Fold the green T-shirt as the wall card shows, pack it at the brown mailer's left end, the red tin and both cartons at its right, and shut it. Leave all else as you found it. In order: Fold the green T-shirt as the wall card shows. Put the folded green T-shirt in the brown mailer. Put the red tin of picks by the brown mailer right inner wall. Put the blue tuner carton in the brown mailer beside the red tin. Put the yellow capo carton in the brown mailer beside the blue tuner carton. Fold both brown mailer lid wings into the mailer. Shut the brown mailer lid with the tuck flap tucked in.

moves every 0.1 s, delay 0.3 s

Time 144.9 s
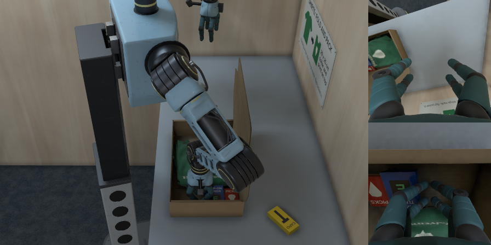C542 R511803494501600500400501500004t519490631i519510631m481510631r481490631e532706434 L523720626500600500527500596069t518542631i519458631m481457631r481543631e452664654

R498492499500500501500
R497483498t500499500i500501500m500501500r500499500
R498471497e505486489
R500462495501499500500t500498500i500503500m500503500r500497500e504481486
R503455491
R507454485500498500500t500495500i500505500m500505500r500495500
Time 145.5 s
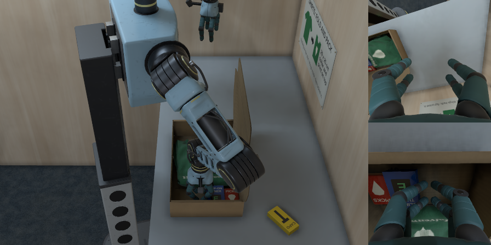C542 R511800494500600500400500500005t519489631i519510631m481510631r481490631e533705433 L523720626500600500527500596069t518542631i519458631m481457631r481543631e452664654

R510463477
R512475470500497500500t500495500i500505500m500505500r500495500
R515485460500497500500t500495500i500506500m500506500r500494500
R517490452500496500500t500495500i500506500m500506500r500494500
R520494446500497500500t500494500i500507500m500507500r500493500
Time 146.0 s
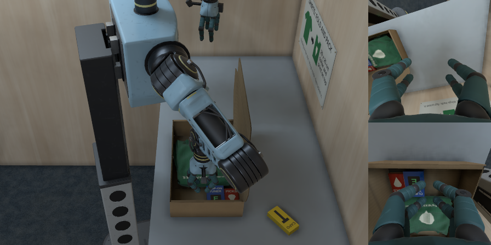C542 R513783488500600501400500498014t519485631i519515631m481515631r481485631e532694424 L523720626500600500527500596069t518542631i519458631m481457631r481543631e452664654

R521497445500496500500t500495500
R522499444500496500500t500494500i500506500m500506500r500494500
R523500444499495500500t500495500i500505500m500505500r500495500
R525501444499494499500t500494500i500507500m500507500r500493500
R527502448500494499500
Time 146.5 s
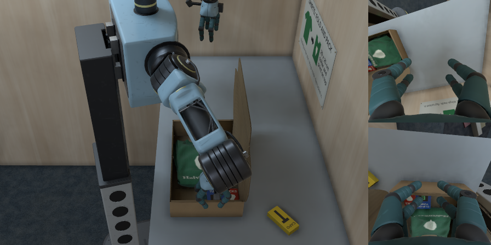C542 R521780468499600501400499493030t519477631i519523631m481523631r481477631e520677410 L523720626500600500527500596069t518542631i519458631m481457631r481543631e452664654

R530503458500493499500t500494500i500507500m500507500r500493500
R533504471500493500500t500495500
R539505485499490500500t500495500i500505500m500505500r500495500
R546507495500488500500t500495500i500505500m500505500r500495500
R552508500500486499500
